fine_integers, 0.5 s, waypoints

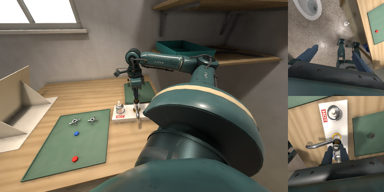R 323 -426 980, 1 0 -100, 67 -74 0, 23. L 307 281 1163, 0 0 -100, 0 -100 0, 110. Base. Head -61 38. Camera 72 -75 1309, 39 -69 -61, -87 -49 0
32314,-42591,98007,29318,11257,87,2256,30696,28092,116253,31408,-6,-12,11000,0,0,0,-10560,6607

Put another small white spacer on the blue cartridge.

24385,-48603,96753,29329,11248,25,0,30695,28097,116256,31413,-5,-1,11000,3,4,0,-10554,6606
